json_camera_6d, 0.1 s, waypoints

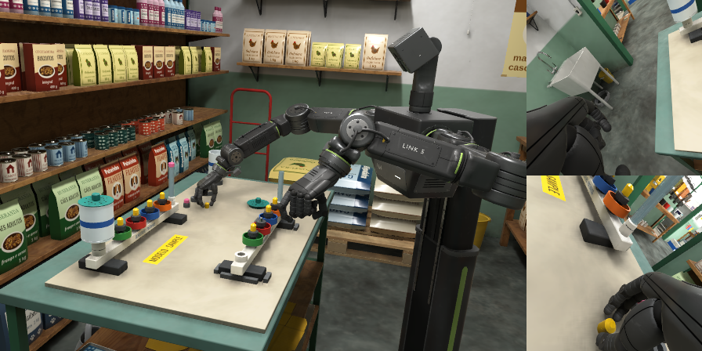R -205 102 1668, -5 96 27, -91 7 -41, 21, tips 13 23 105, 20 56 106, 5 57 105, -8 34 55, -17 33 50. L 78 91 905, -5 96 28, 91 -8 41, 28, tips 13 -11 90, 13 -68 92, 5 -37 62, -9 -34 55, -18 -33 50. Base. Camera 598, 5 -96 -28
{"right": {"position": [-0.205, 0.102, 1.668], "rotation": [0.416, 0.268, -0.869, -0.908, 0.070, -0.413], "gripper": 0.021, "thumb": [0.013, 0.023, 0.105], "index": [0.020, 0.056, 0.106], "middle": [0.005, 0.057, 0.105], "ring": [-0.008, 0.034, 0.055], "little": [-0.017, 0.033, 0.050]}, "left": {"position": [0.078, 0.091, 0.905], "rotation": [-0.411, -0.275, 0.869, 0.910, -0.075, 0.407], "gripper": 0.028, "thumb": [0.013, -0.011, 0.090], "index": [0.013, -0.068, 0.092], "middle": [0.005, -0.037, 0.062], "ring": [-0.009, -0.034, 0.055], "little": [-0.018, -0.033, 0.050]}, "base": [0.000, 0.000, 0.000]}

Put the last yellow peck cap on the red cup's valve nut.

{"right": {"position": [-0.205, 0.102, 1.668], "rotation": [0.415, 0.278, -0.866, -0.908, 0.066, -0.414], "gripper": 0.009, "thumb": [0.013, 0.029, 0.105], "index": [0.020, 0.048, 0.106], "middle": [0.005, 0.050, 0.105], "ring": [-0.008, 0.034, 0.055], "little": [-0.017, 0.033, 0.050]}, "left": {"position": [0.078, 0.092, 0.905], "rotation": [-0.411, -0.275, 0.869, 0.910, -0.075, 0.407], "gripper": 0.029, "thumb": [0.013, -0.011, 0.091], "index": [0.013, -0.068, 0.092], "middle": [0.005, -0.037, 0.062], "ring": [-0.009, -0.034, 0.055], "little": [-0.018, -0.033, 0.049]}, "base": [0.000, 0.000, 0.000]}
